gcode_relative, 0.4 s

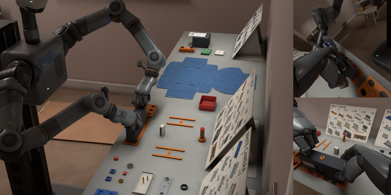R 511 -93 920, 2 50 -86, 100 -2 1, 34, tips 17 21 124, 26 71 125, 6 71 124, -14 43 56. L 520 56 938, 0 0 -100, 28 96 0, 18, tips 17 -22 108, 26 -70 109, 6 -44 75, -13 -40 67. Base. Camera 929 -1412 1789, -23 85 -47, 97 24 -3

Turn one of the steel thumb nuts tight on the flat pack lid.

T1 G91 G1 X0.0 Y0.0 Z0.0 A0.0 B0.0 C0.0 S19.3
T2 G91 G1 X-0.2 Y-0.9 Z1.7 A-0.2 B-0.4 C6.8 S17.5
